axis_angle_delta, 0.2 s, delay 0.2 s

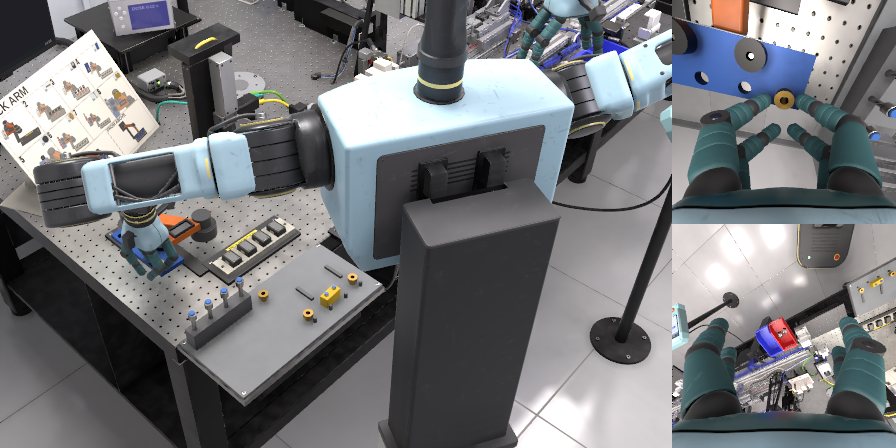R 290 -347 496, 0 0 -100, 0 100 0, 112, tips 19 -66 131, 19 66 131, -19 66 131, -19 -66 131. L 375 427 111, 3 0 -100, -74 -67 -3, 24, tips 19 19 130, 19 -21 131, -19 -11 128, -19 12 128. Base. Camera -758 396 1180, 71 -22 -67, -30 -95 0

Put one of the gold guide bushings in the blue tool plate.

right position: 0.0 0.0 0.0; rotation: 0.36 0.93 -0.01 0.1
left position: 0.0 0.1 1.8; rotation: 0.07 0.34 0.94 1.6; gripper: 3.3; thumb: 0.0 0.6 0.2; index: 0.0 -0.3 0.1; middle: 0.0 -0.8 0.2; ring: 0.0 0.9 0.2
base: 0.0 0.0 0.0
